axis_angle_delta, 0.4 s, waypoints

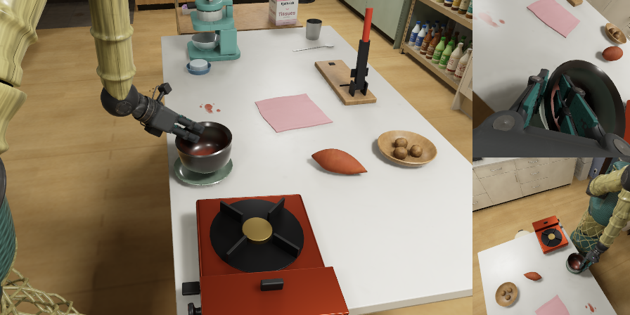R 654 -127 97, 68 -32 -66, -30 -94 14, 21. Camera -11 -744 707, 64 46 -62, 58 -82 0

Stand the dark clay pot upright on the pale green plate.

position: 0.0 0.6 -0.8; rotation: -0.94 0.25 0.21 0.8; gripper: 0.0
